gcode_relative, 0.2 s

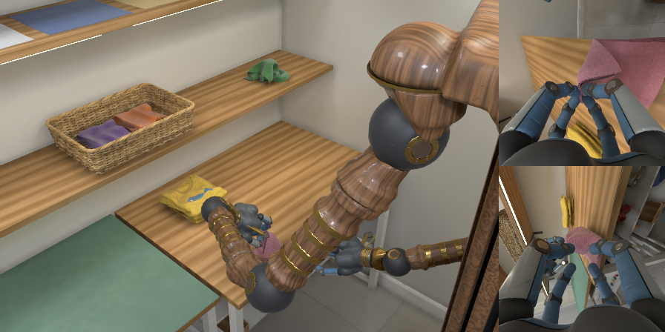R 457 -42 102, 94 14 -31, -32 67 -67, 44, tips 0 -32 179, 31 0 179, 0 31 178, -31 0 179. L 632 23 118, 1 -69 -73, -74 48 -47, 8, tips 0 14 175, 11 -4 174, 1 -14 174, -13 0 174. Base. Camera -220 915 1196, 59 -59 -55, -72 -70 -3

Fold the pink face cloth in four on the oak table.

T1 G91 G1 X0.0 Y0.0 Z0.0 A0.0 B0.0 C0.0 S43.9
T2 G91 G1 X0.1 Y11.3 Z-5.0 A-5.0 B0.1 C0.4 S0.0
